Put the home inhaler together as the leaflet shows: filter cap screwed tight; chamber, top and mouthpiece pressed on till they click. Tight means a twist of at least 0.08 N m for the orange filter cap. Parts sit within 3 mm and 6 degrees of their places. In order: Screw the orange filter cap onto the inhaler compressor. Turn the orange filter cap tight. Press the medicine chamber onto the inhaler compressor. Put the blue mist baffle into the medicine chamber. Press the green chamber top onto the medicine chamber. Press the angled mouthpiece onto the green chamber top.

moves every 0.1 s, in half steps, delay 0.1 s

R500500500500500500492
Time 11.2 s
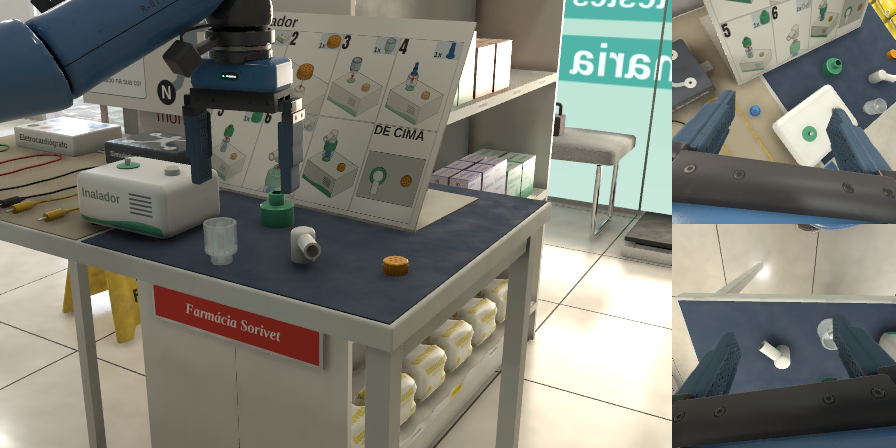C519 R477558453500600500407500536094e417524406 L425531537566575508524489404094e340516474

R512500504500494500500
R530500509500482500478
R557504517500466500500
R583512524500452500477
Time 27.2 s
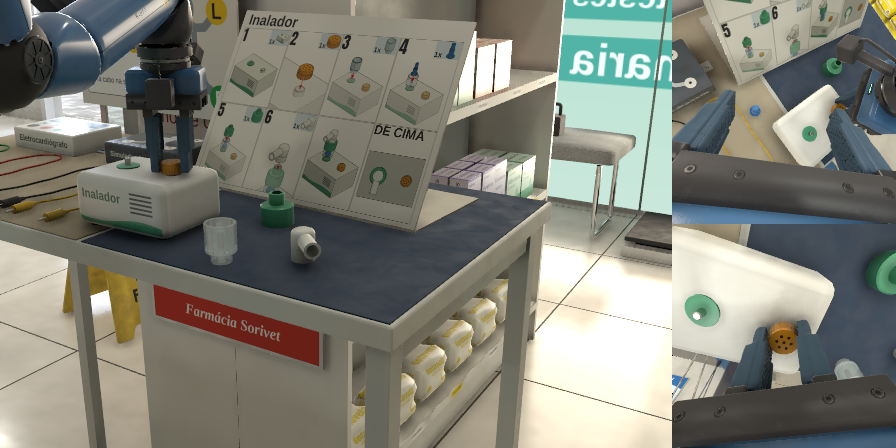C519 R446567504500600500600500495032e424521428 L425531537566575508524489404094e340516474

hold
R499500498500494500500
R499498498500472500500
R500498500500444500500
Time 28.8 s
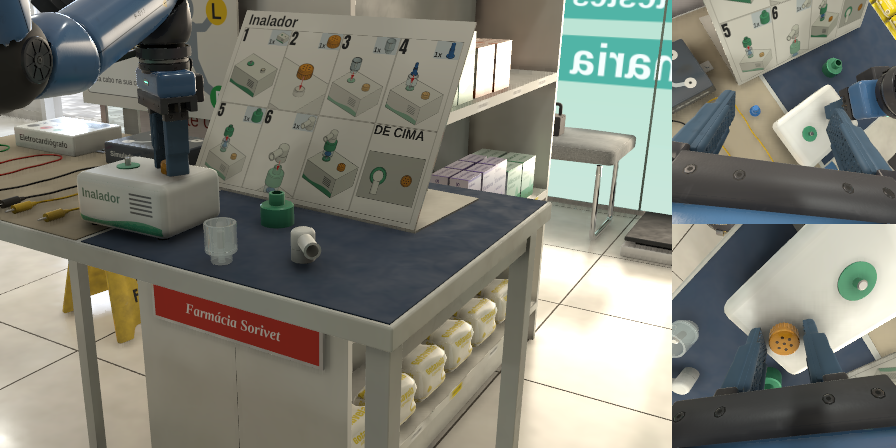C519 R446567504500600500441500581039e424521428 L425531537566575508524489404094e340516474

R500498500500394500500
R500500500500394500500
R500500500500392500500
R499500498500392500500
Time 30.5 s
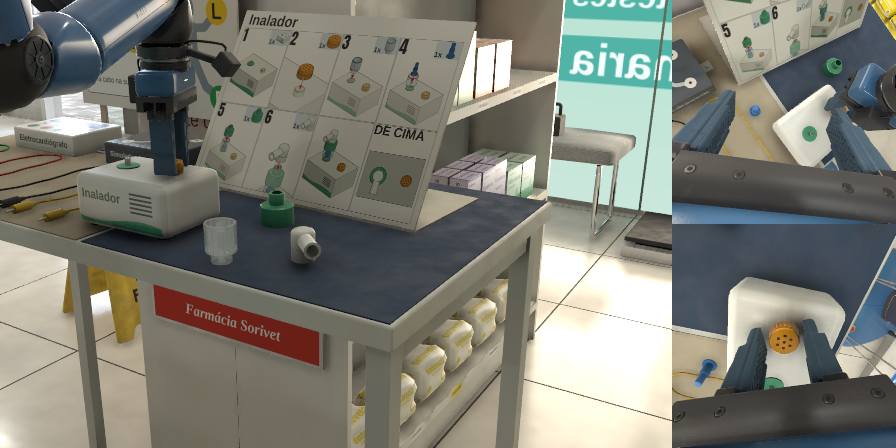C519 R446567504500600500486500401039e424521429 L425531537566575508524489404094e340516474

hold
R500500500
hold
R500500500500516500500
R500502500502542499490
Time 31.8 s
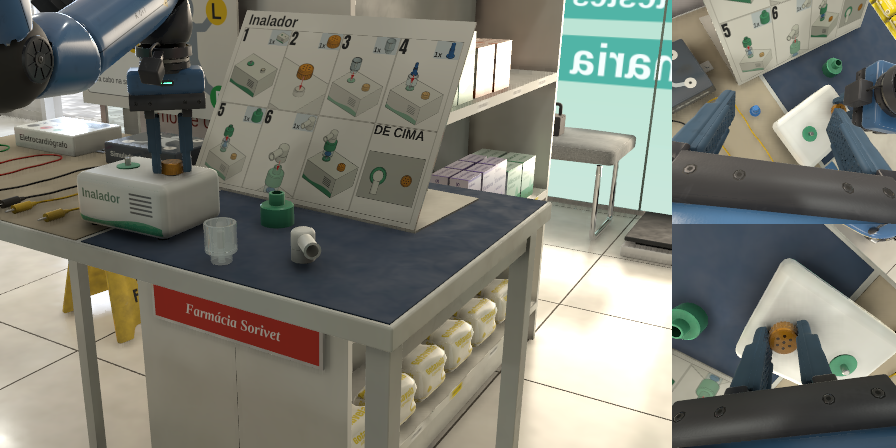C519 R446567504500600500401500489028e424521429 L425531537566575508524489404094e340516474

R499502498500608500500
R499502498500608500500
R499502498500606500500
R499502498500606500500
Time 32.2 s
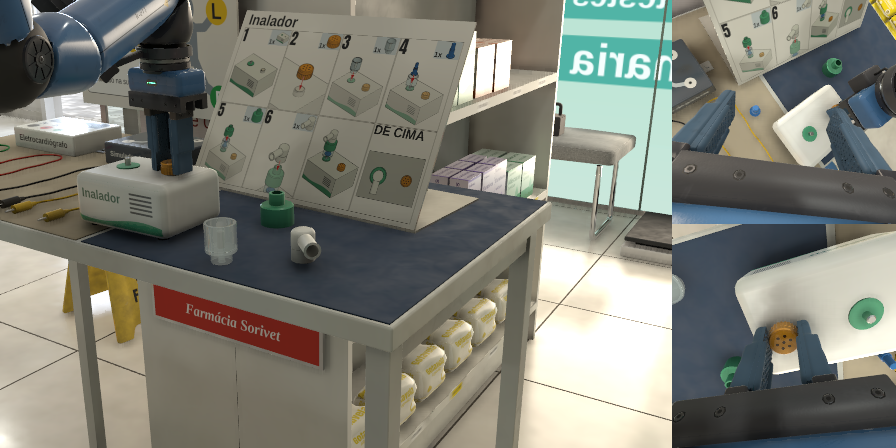C519 R447567504500600500425500566028e424521429 L425531537566575508524489404094e340516474

R499502498500606500500
R499502498500608500500
R499502498500608500500
R499502498500606500500
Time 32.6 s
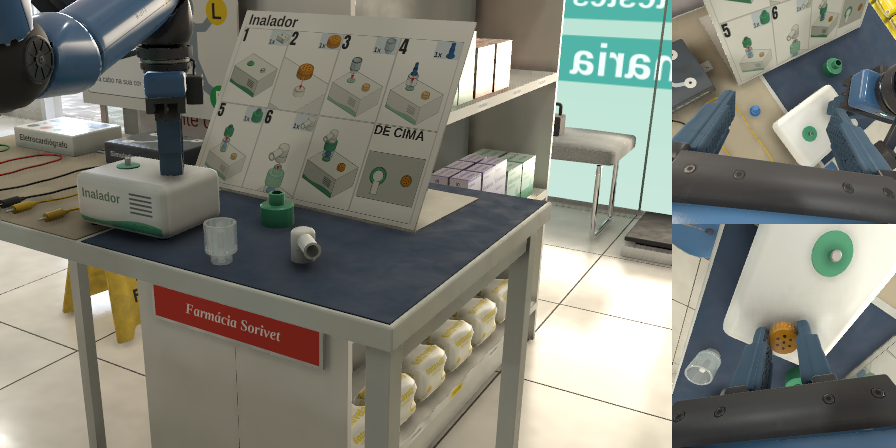C519 R447567504500600500496500600028e424521429 L425531537566575508524489404094e340516474

R499502498502606499500
R499502498500606500500
R499502498500606500500
R499502498502608499500
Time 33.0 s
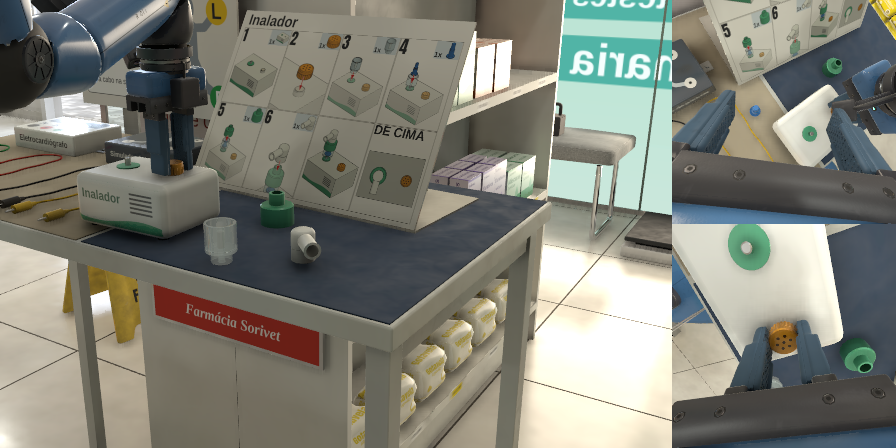C519 R447567504500600500571500571028e424521429 L425531537566575508524489404094e340516474

R500502500500598500500
R500502500500578500500
R500502500499552498511
R500502500499524498500
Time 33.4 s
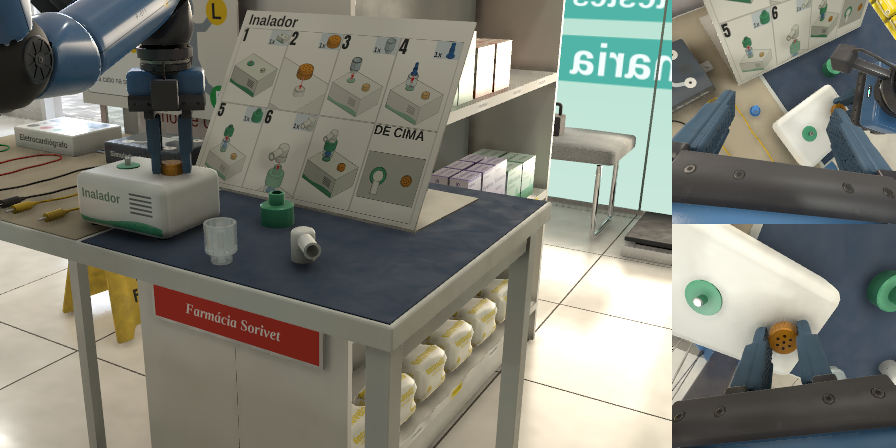C519 R446567504500600500600500506028e424521428 L425531537566575508524489404094e340516474

hold
R500500500
hold
hold
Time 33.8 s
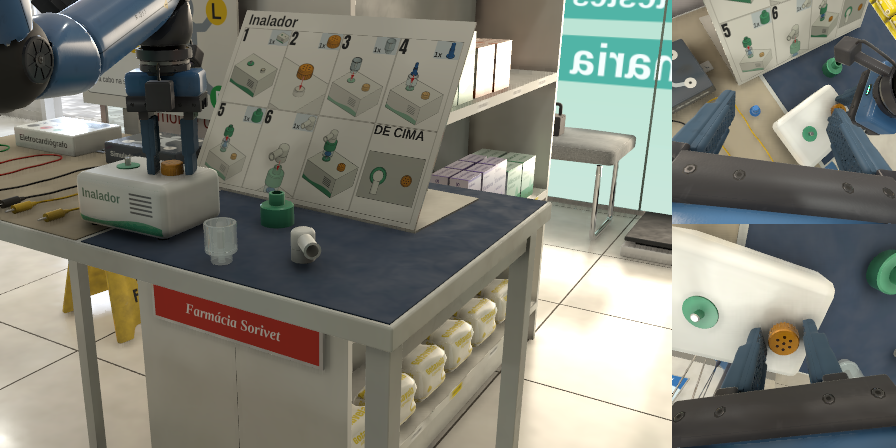C519 R447568504500600500600500495039e424521428 L425531537566575508524489404094e340516474

R499498498500484500500
R500500500500458500500
R500500500500430500500
R500500500500408500500
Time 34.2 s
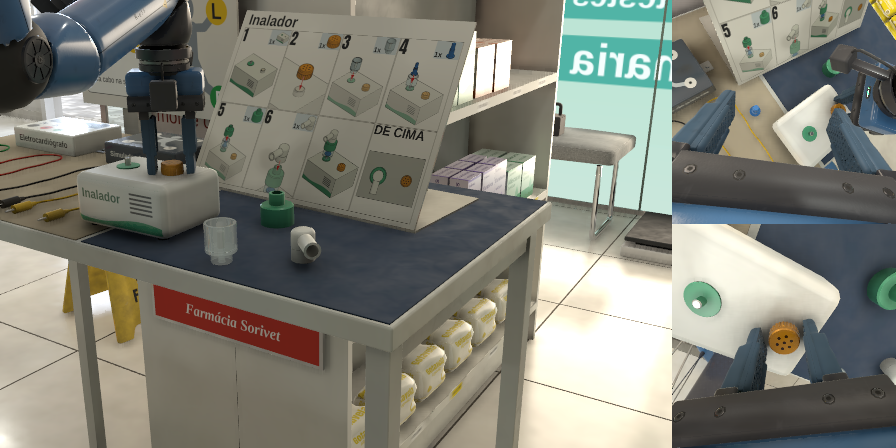C519 R446568504500600500598500518039e424521428 L425531537566575508524489404094e340516474

R500500500500398500500
R500498500498394501500
R500498500498394501500
R500500500500394500500
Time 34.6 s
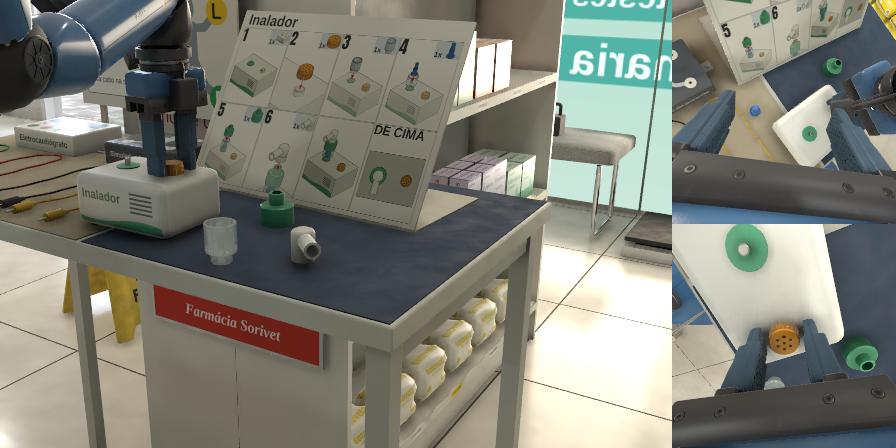C519 R446567504500600500557500582039e424521429 L425531537566575508524489404094e340516474

R499500498500394500500
R499500498500392500500
R500500500498392501500
R500498500498394501500
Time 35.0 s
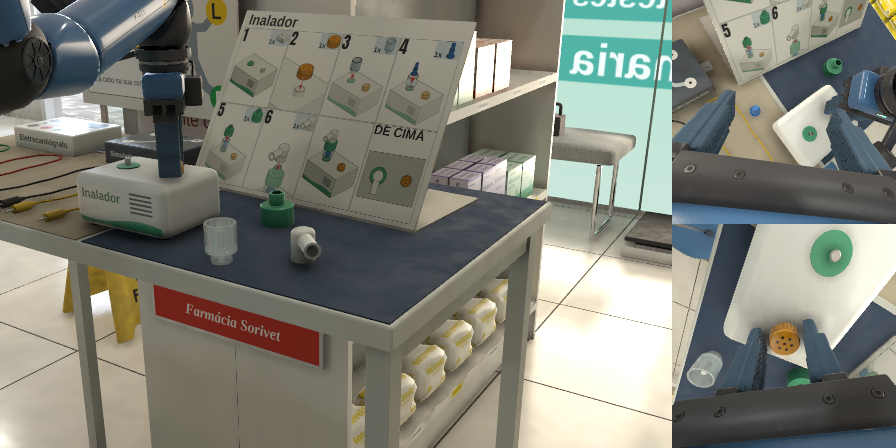C519 R446568504500600500478500598039e424521428 L425531537566575508524489404094e340516474

R500498500500394500500
R500500500500394500500
R500500500500394500500
R500500500500392500500
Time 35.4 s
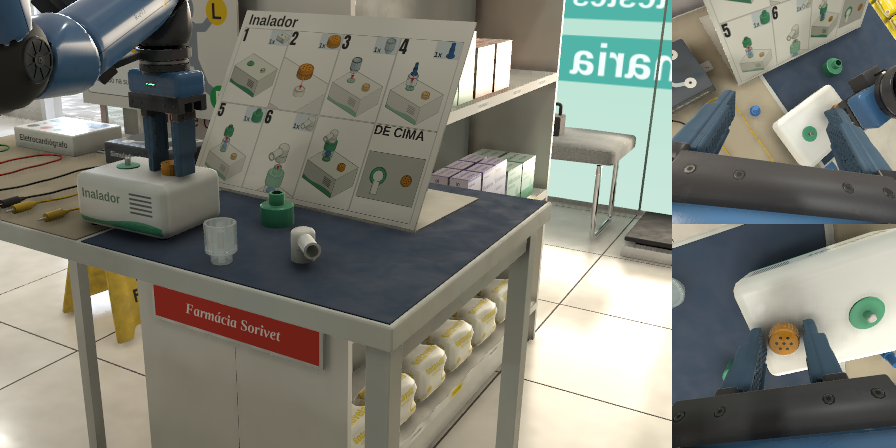C519 R446568504500600500414500551039e424521428 L425531537566575508524489404094e340516474

R499500498500392500500
R499500498498394501500
R500498500500394500500
R501498502500394500500
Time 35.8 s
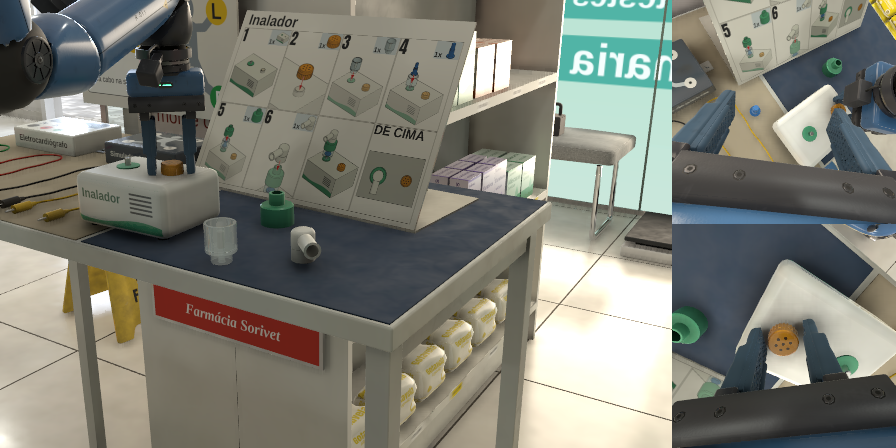C519 R446568504500600500404500472039e424521428 L425531537566575508524489404094e340516474

R500500500500394500500
R500500500500392500500
R499500498500402500500
R499500498500422500500
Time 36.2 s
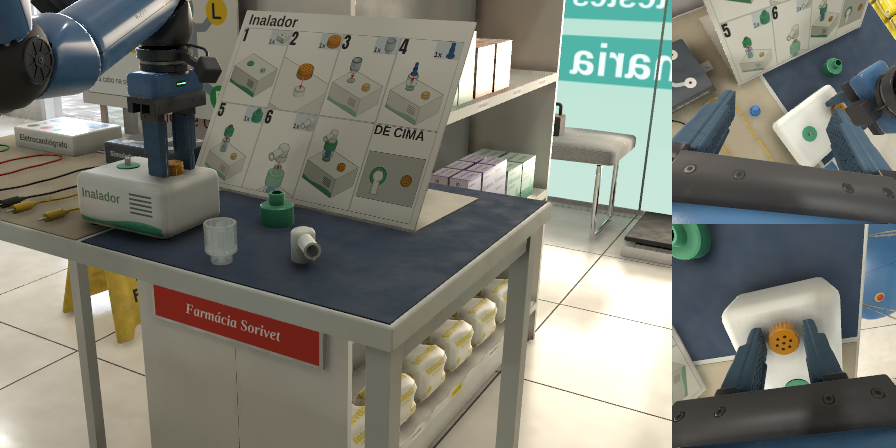C519 R446568504500600500455500411039e424521428 L425531537566575508524489404094e340516474

R500500500500448500500
hold
R500498500500496500500
hold
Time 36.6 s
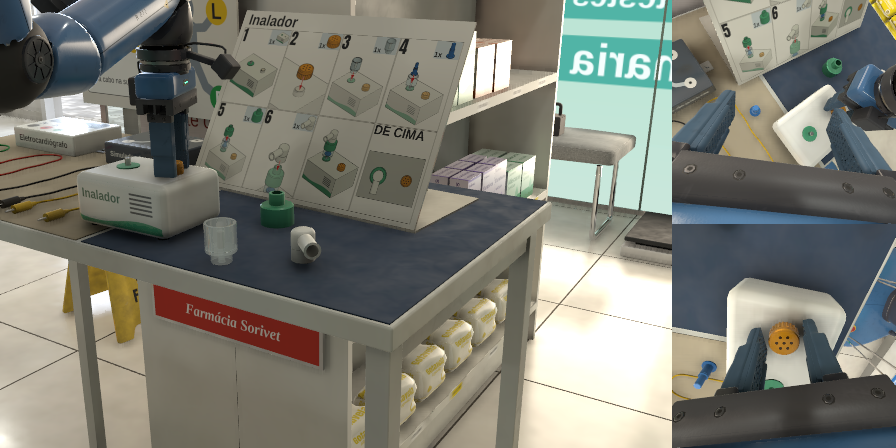C519 R446568504500600500485500401039e424521428 L425531537566575508524489404094e340516474

hold
R500500500500500500482
hold
hold
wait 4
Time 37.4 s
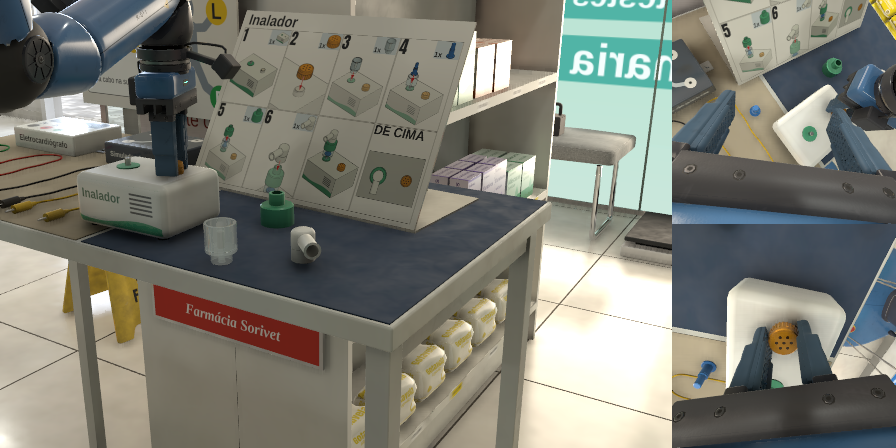C519 R446568504500600500485500401028e424521429 L425531537566575508524489404094e340516474

hold
R499500498500516500490
R499500498499542498500
R499500498499570498500
R499500498500592500500
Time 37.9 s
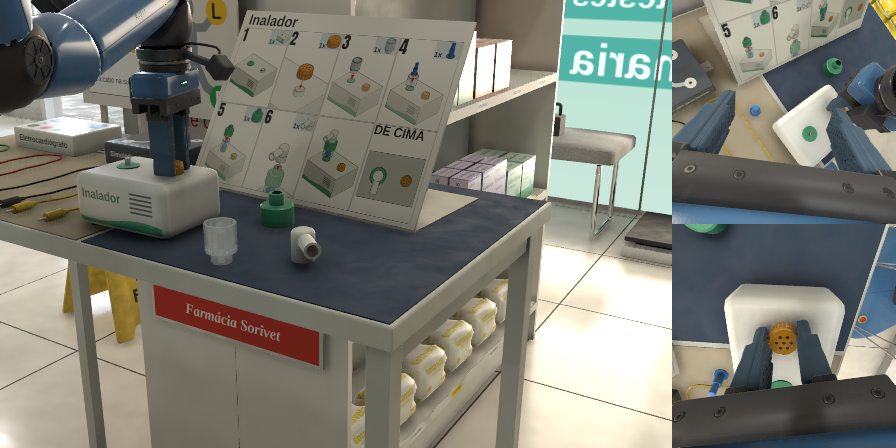C519 R446568504500600500463500407028e424521428 L425531537566575508524489404094e340516474

R499500498500602500500
R499500498502606499500
R499500498502608499500
R499500498500608500500 L499498498
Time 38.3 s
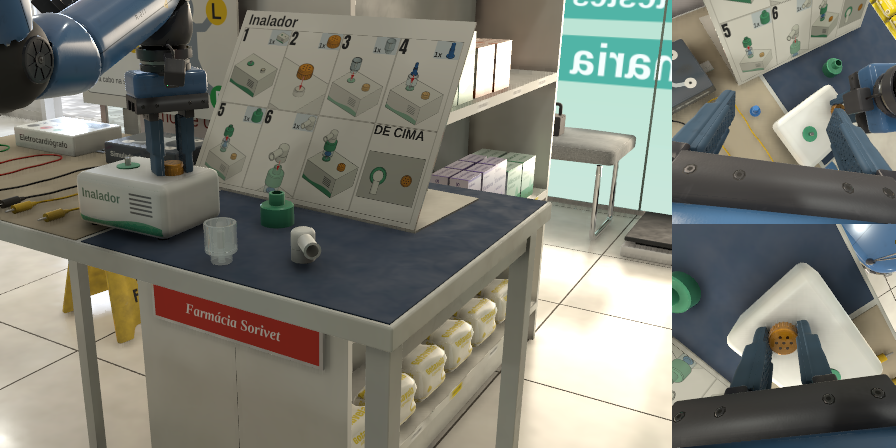C519 R446568504500600500408500460028e424521428 L425531537566575508524489404094e340516474

R499500498500608500500
R499500498500608500500
R499500498500608500500
R499500498500608500500
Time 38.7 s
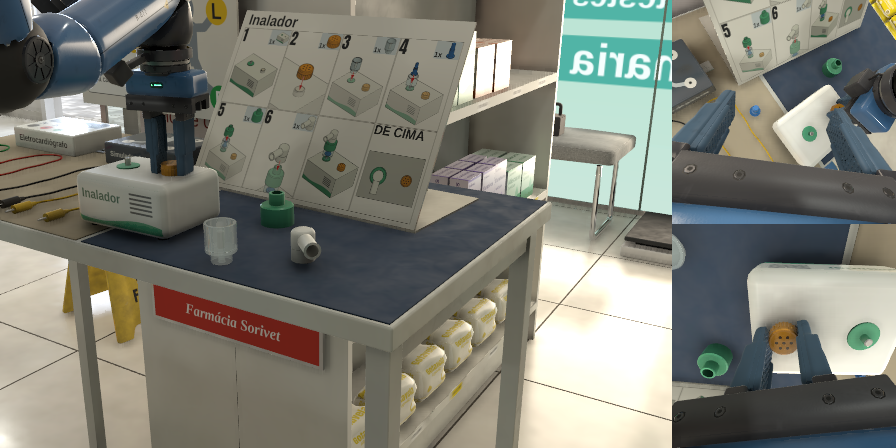C519 R446568504500600500409500541028e424521428 L425531537566575508524489404094e340516474

R499500498500608500500
R499500498499608498500
R499500498499608498500
R499500498500608500500
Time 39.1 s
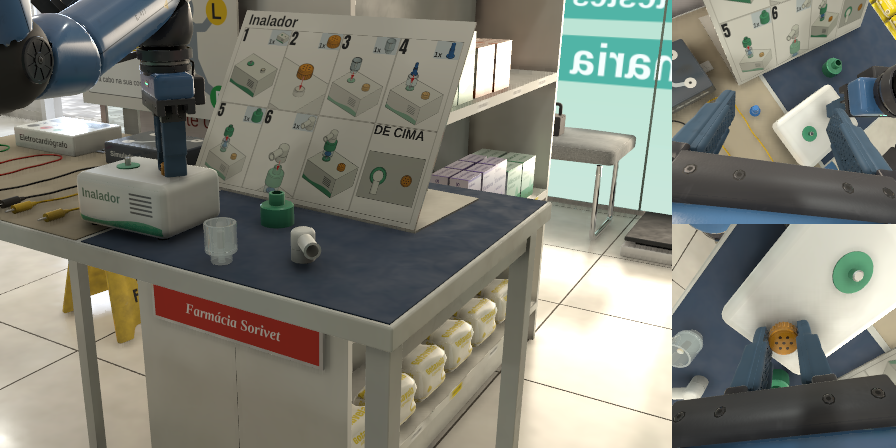C519 R447568504500600500469500595028e424521428 L425531537566575508524489404094e340516474

R499498498500608500500
R499498498500606500500
R499498498500600500500
R499498498500590500500
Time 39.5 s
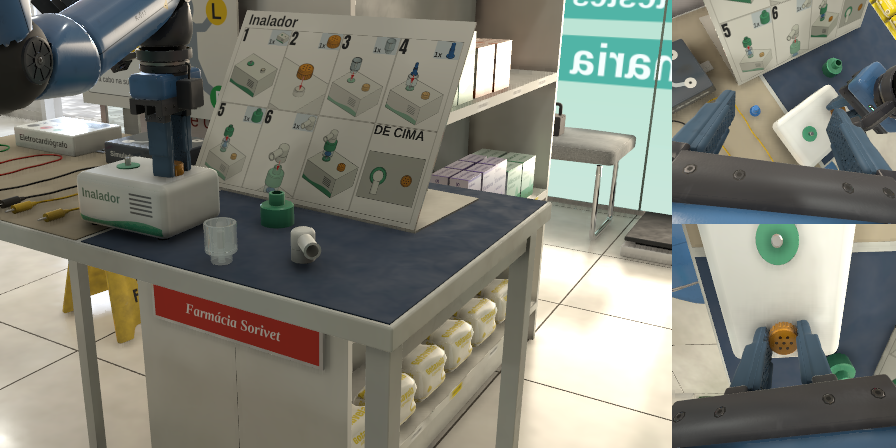C519 R447568504500600500548500588028e424521428 L425531537566575508524489404094e340516474

R499498498500578500500
R499498498500564500500
R499498498500552500500
R499498498500540500500
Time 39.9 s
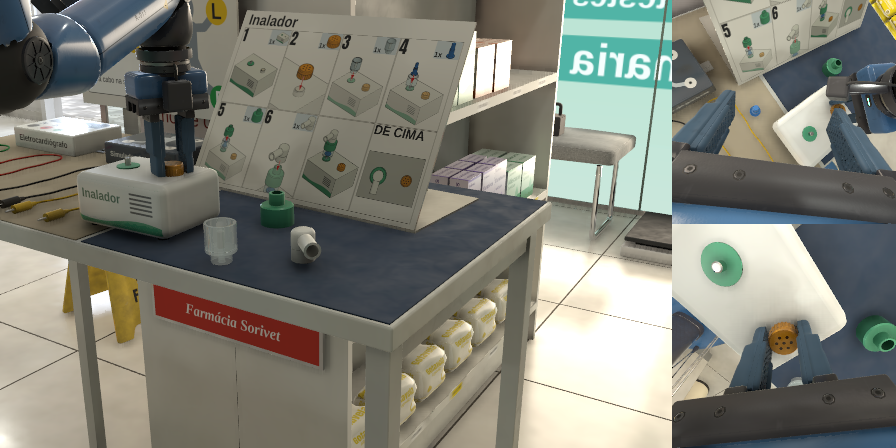C519 R446568504500600500587500550029e424521428 L425531537566575508524489404094e340516474

R499498498500526500500
R499498498500512500500
hold
R500500500500502500500
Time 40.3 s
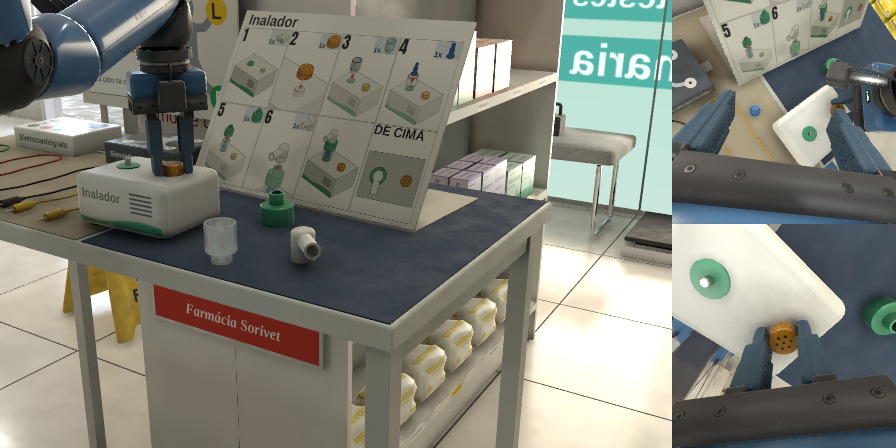C519 R447568504500600500593500536028e424521428 L425531537566575508524489404094e340516474

hold
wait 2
R500500500500502500513
hold
hold
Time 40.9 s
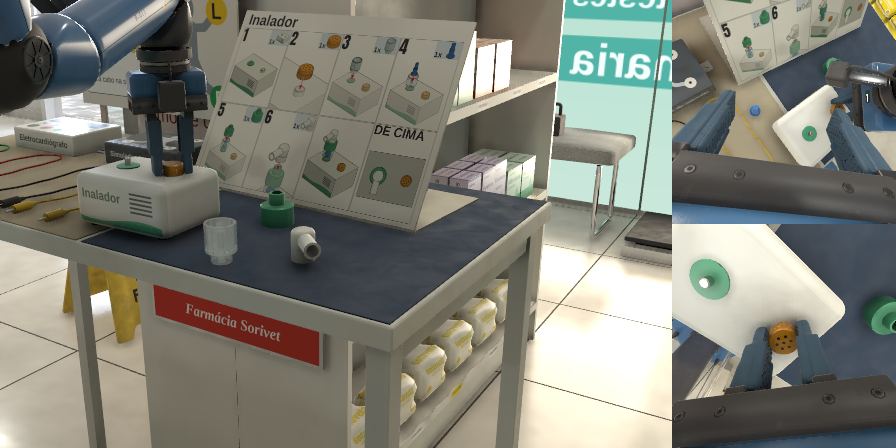C519 R447568504500600500594500535028e424521428 L425531537566575508524489404094e340516474

hold
hold
R499498498
L489498495503502501500
L471494488509508503500
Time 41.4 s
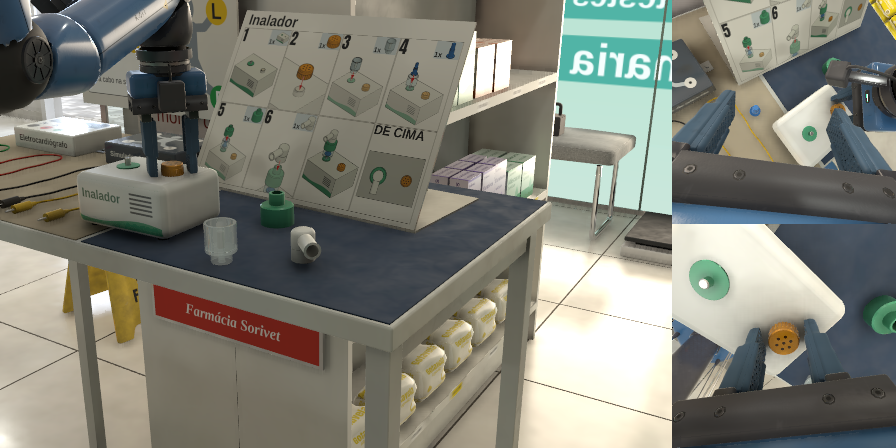C519 R446568504500600500594500535041e424521428 L425531537566575508524489404094e340516474

L443486480519518507500
L415480473528528510500
L404478475540544517500
L410476483553560525500
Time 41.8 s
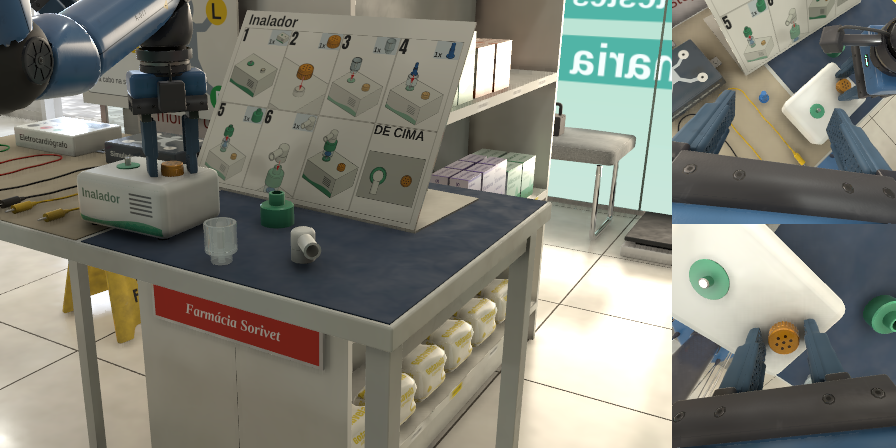C519 R447568504500600500594500535041e424521428 L413528533564576510512503401094e334519469

L435478500559572531500
R501500502 L470484520558578536500
L494486535559580538500
L504486543559582538500
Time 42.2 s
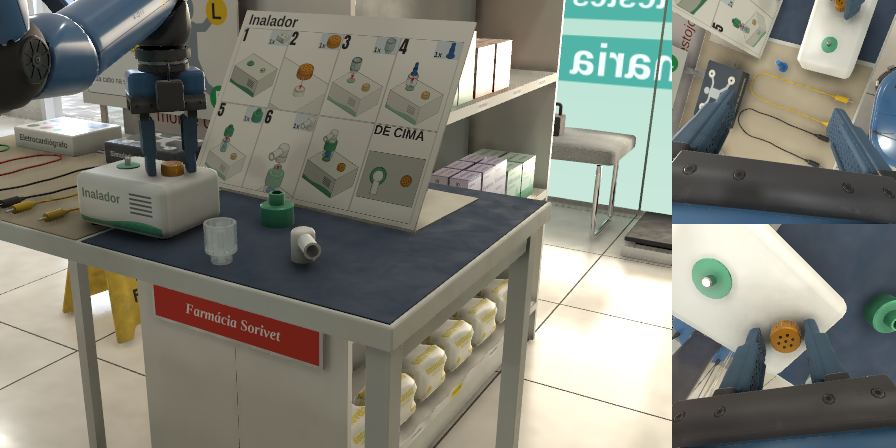C519 R446568504500600500594500535041e424521428 L398523532552584514458540419094e332520469

L507486543558582541500
L507484543558580541500
L506482542559580538500
L506482542559582538500
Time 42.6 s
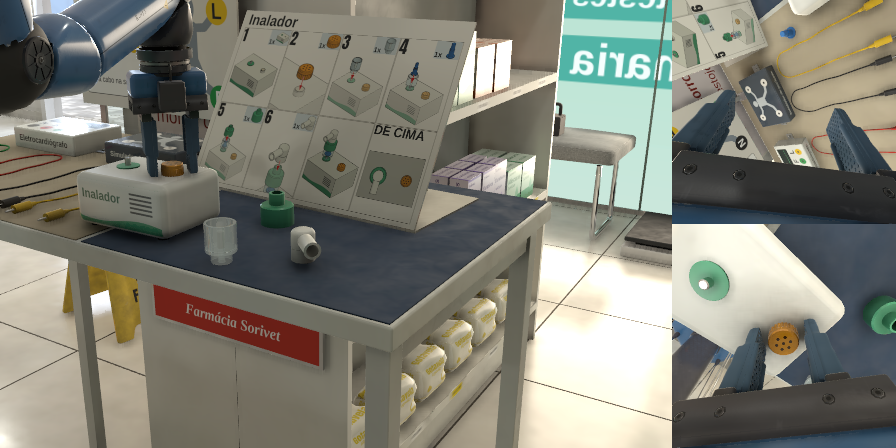C519 R447568504500600500594500535041e424521428 L400521542538589525412543483094e339516475

L509482539554574534500
L509486535546562530500
L506490527535548525500
L504492517524534515500
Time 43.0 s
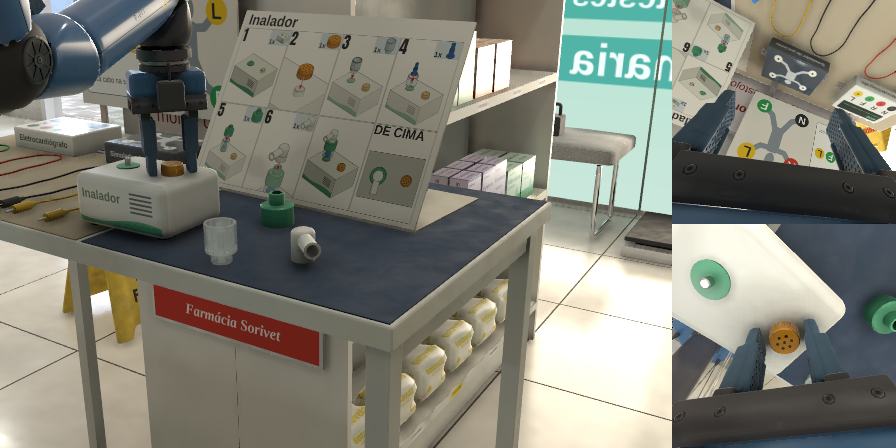C519 R446568504500600500594500535041e424521428 L401517551534585541412513546094e342515476

L503494508514520507500
hold
R499488498500500500504 L500500500
R500466500
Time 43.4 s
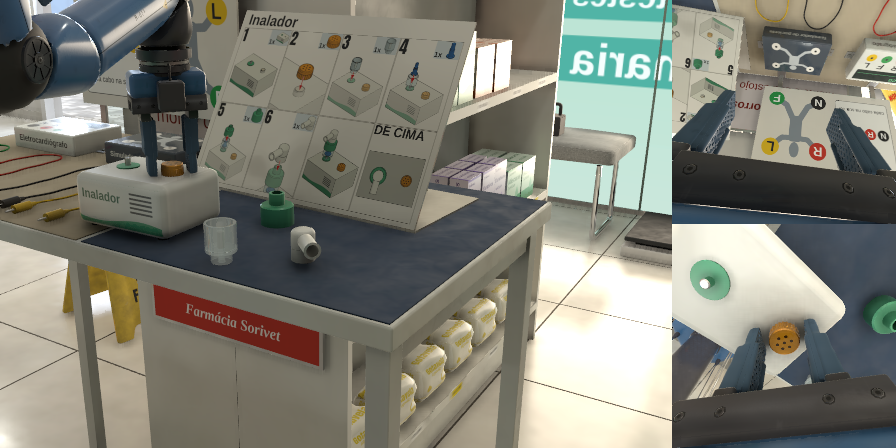C519 R446568504500600500594500535041e424521428 L402516554536582545421500562094e342515476

R498470482500494500532
R493500450500484500500
R505514427497466492500
R528502426493440478500
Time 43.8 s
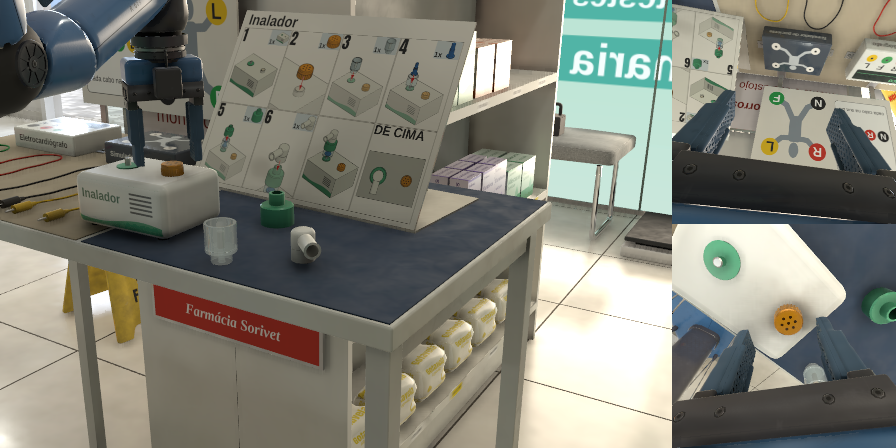C519 R446564499500600500592500540071e423522424 L402516554536582545421500562094e342515476

R541490432491424468500
R545488437490420466500
R542492441488418464500
R538500446488418464500
